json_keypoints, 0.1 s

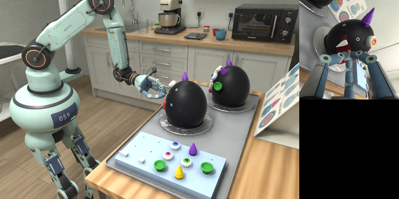R 494 228 107, 98 -10 -17, 0 -87 49, 8, tips 0 -12 146, 10 6 146, -11 6 146. Base. Camera 968 -554 561, -51 72 -47, 83 56 -4
{"arm": {"points": [376.0, 239.2, 126.9, 493.8, 240.0, 100.2, 493.8, 215.6, 113.8], "thumb": [0.0, -11.6, 145.9], "index": [9.7, 5.8, 145.9], "middle": [-11.5, 6.3, 146.1]}, "base": [0.0, 0.0, 0.000]}

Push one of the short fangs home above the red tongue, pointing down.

{"arm": {"points": [382.6, 238.5, 125.9, 500.4, 240.5, 98.6, 500.4, 213.9, 113.5], "thumb": [0.0, 7.7, 134.7], "index": [-13.6, -8.1, 127.8], "middle": [13.6, -8.7, 128.0]}, "base": [0.2, 0.0, 0.000]}
